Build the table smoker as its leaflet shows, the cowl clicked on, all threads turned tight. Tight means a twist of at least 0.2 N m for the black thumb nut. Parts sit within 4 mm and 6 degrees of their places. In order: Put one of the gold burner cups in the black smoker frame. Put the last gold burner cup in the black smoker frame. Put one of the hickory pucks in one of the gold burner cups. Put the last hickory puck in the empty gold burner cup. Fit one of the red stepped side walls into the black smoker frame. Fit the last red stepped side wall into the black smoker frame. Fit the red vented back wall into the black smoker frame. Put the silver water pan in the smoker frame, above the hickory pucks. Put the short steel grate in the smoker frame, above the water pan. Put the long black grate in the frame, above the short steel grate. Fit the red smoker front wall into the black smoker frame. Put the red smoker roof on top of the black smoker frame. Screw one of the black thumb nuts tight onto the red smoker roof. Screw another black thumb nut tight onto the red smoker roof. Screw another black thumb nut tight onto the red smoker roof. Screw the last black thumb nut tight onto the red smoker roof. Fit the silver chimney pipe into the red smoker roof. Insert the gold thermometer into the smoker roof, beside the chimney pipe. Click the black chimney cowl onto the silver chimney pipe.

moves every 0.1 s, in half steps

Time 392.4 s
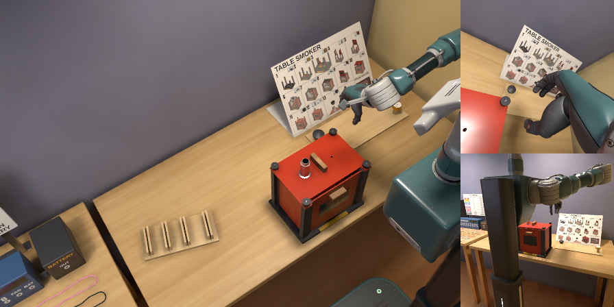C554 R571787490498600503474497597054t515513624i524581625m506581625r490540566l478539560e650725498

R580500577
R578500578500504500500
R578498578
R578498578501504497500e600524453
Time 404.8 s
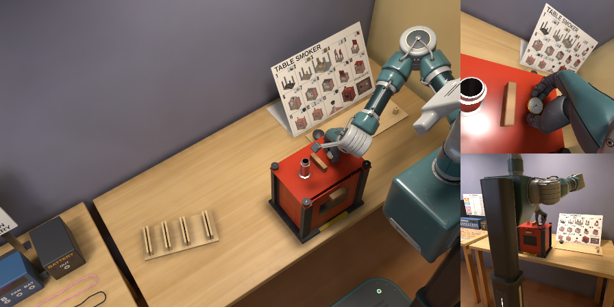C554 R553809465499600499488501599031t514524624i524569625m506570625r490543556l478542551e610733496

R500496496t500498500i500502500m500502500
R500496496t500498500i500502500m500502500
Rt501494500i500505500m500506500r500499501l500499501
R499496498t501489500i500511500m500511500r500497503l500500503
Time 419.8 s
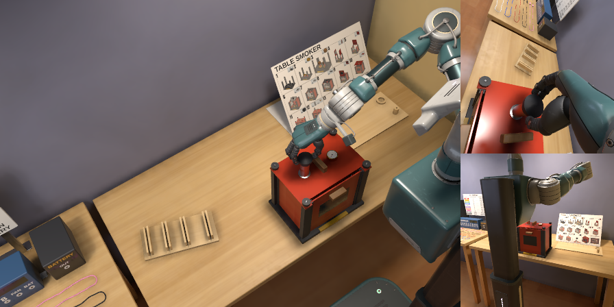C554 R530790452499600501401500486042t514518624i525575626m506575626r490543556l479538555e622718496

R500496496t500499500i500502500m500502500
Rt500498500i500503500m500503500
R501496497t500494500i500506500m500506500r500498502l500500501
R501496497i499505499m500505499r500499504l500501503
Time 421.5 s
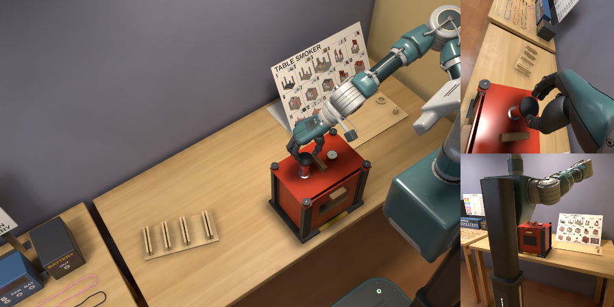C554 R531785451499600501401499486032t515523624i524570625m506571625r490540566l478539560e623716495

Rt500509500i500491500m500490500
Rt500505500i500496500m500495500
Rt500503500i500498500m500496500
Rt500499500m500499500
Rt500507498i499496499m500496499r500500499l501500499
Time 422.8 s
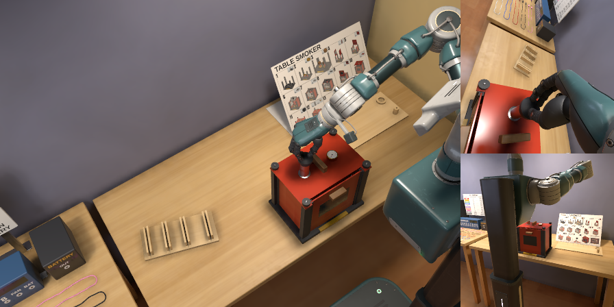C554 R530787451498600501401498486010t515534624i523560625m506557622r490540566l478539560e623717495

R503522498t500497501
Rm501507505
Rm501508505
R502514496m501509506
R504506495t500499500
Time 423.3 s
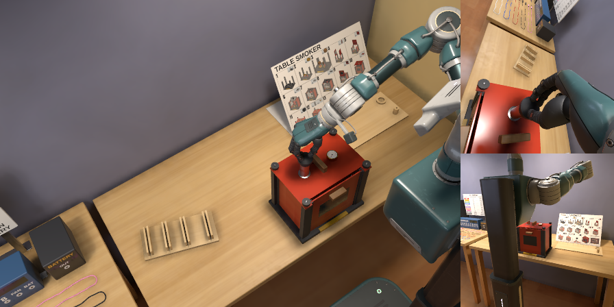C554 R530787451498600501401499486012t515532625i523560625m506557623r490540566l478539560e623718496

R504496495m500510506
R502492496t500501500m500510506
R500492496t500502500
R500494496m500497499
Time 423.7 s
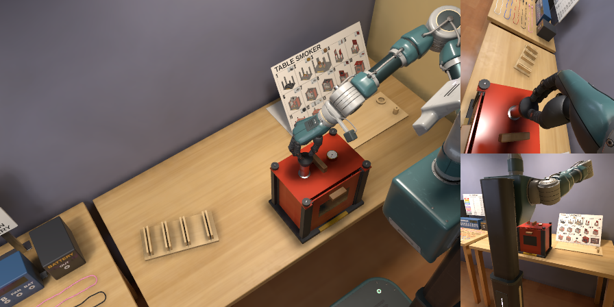C554 R530785451499600501401499486016t515533625i523560625m507567629r490540566l478539560e623717495

Rm500494497
Rm500494496
R501496497t500498500i500502501m500499498
R502484499t500492500i500508501m500506499e507486496
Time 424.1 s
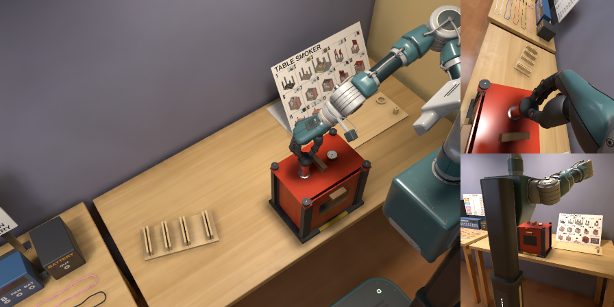C554 R531785451499600501401500486014t515532625i523561626m507562626r490540566l478539560e623717495

R507468500t500487500i500513500m500512500
R529460505t500484500i500517500m500516500
R555458512t500483500i500517500m500517500
R575458521i500512500
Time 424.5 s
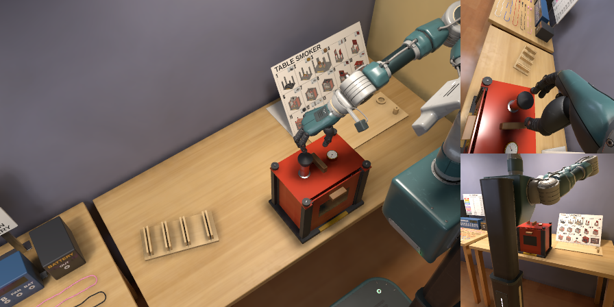C554 R538777454499600501401499486052t515514625i524581626m507581626r490540566l478539560e632713495

R582458524
R577462520e596504491
R565468516e582504488
R544478510
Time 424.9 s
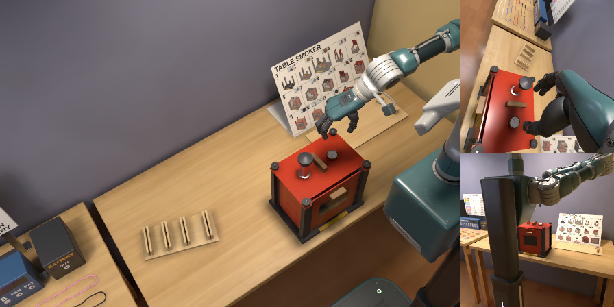C554 R554769458499600501401499486060t515509625i524584626m507584625r490540566l478539560e652714493

R529486508
R514492503
hold
hold
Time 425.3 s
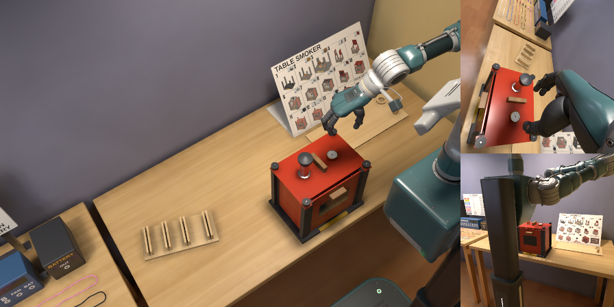C554 R557768459499600501401499486060t515509625i524584626m507584625r490540566l478539560e657715493

hold
hold
hold
hold
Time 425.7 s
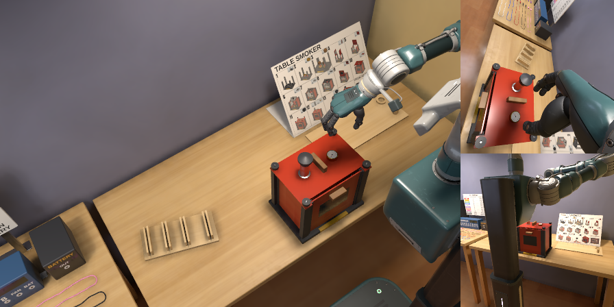C554 R557768459499600501401499486060t515509625i524584626m507584625r490540566l478539560e657715493

hold
hold
hold
hold
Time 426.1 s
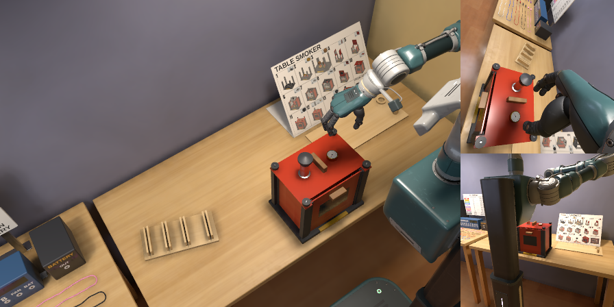C554 R557768459499600501401499486060t515509625i524584626m507584625r490540566l478539560e657715493

done
